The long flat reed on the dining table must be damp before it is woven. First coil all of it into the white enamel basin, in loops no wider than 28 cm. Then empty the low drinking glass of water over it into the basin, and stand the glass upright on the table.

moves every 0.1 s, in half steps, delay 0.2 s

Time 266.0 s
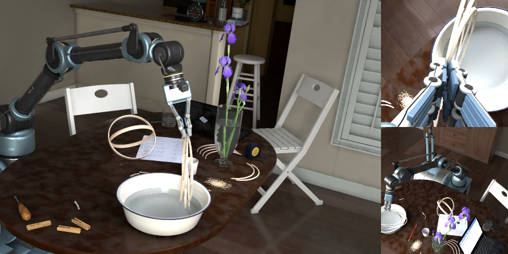C520 R509630593530592477405526480003

R501502497
R499498498500500500500
hold
hold
hold
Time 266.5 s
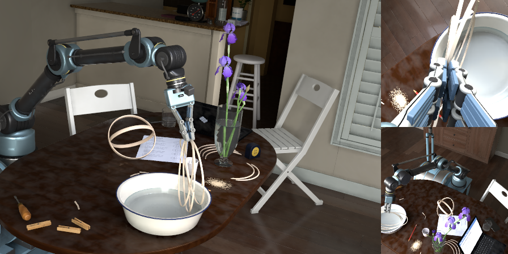C520 R509631593530593477406524474003

hold
hold
hold
hold
hold
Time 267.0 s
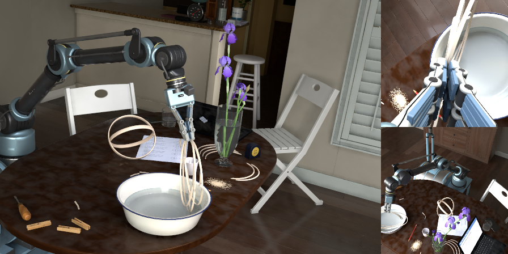C520 R509631593530593477406524474003

hold
R491506495502496504500
R478512491504494507500
R458522483505492515500
R444528476507490519500
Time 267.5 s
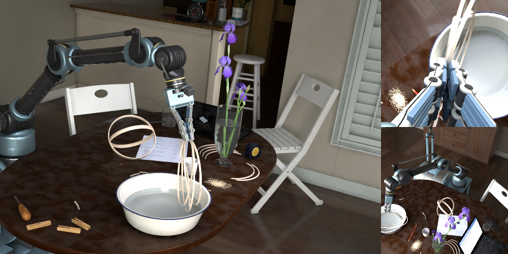C520 R508632592529593478406522472003

R432532471507488523500
R428530466507488523500
R429532463506490526500
R431536458506492526500
R435542458506492526500
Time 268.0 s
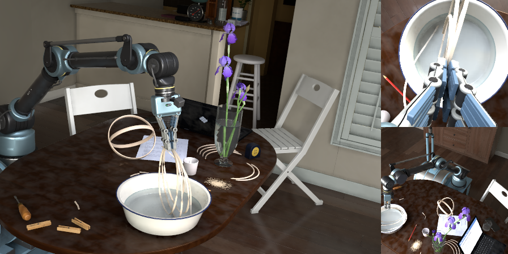C520 R492640586513598485407507464003

R440546458505492524500
R447554459503494525500
R454560460502494526500
R463568465501496529500
R468570467501496529500
